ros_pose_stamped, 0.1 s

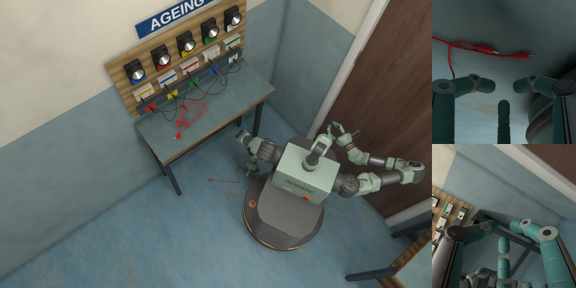R 452 -59 707, 61 79 0, 0 0 -100, 22, tips 0 -19 146, 16 9 146, -16 9 146. L 185 326 87, -24 0 -97, 44 -89 -10, 29, tips 0 23 132, 20 -11 132, -20 -12 132. Base. Camera -667 102 2298, 39 23 -89, 46 -89 -3
right_pose: {position: {x: 0.4522, y: -0.0587, z: 0.7066}, orientation: {x: -0.668, y: 0.229, z: -0.229, w: 0.670}}
right_gripper: {position: 0.0216}
right_thumb: {thumb_x: 0.0000, thumb_y: -0.0192, thumb_z: 0.1460}
right_index: {index_x: 0.0162, index_y: 0.0095, index_z: 0.1464}
right_middle: {middle_x: -0.0159, middle_y: 0.0093, middle_z: 0.1459}
left_pose: {position: {x: 0.1852, y: 0.3263, z: 0.0868}, orientation: {x: -0.966, y: -0.230, z: 0.117, w: 0.026}}
left_gripper: {position: 0.0293}
left_thumb: {thumb_x: 0.0000, thumb_y: 0.0227, thumb_z: 0.1323}
left_index: {index_x: 0.0197, index_y: -0.0107, index_z: 0.1322}
left_middle: {middle_x: -0.0198, middle_y: -0.0116, middle_z: 0.1323}
base: {forward: 0.0000, left: 0.0000, turn_left: 0.000}

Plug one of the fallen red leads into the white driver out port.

right_pose: {position: {x: 0.4516, y: -0.0582, z: 0.7070}, orientation: {x: -0.668, y: 0.228, z: -0.230, w: 0.670}}
right_gripper: {position: 0.0217}
right_thumb: {thumb_x: 0.0000, thumb_y: -0.0188, thumb_z: 0.1461}
right_index: {index_x: 0.0158, index_y: 0.0094, index_z: 0.1464}
right_middle: {middle_x: -0.0155, middle_y: 0.0089, middle_z: 0.1460}
left_pose: {position: {x: 0.1852, y: 0.3265, z: 0.0864}, orientation: {x: -0.966, y: -0.230, z: 0.117, w: 0.025}}
left_gripper: {position: 0.0299}
left_thumb: {thumb_x: 0.0000, thumb_y: 0.0230, thumb_z: 0.1327}
left_index: {index_x: 0.0197, index_y: -0.0105, index_z: 0.1318}
left_middle: {middle_x: -0.0196, middle_y: -0.0116, middle_z: 0.1324}
base: {forward: 0.0007, left: -0.0073, turn_left: -0.069}
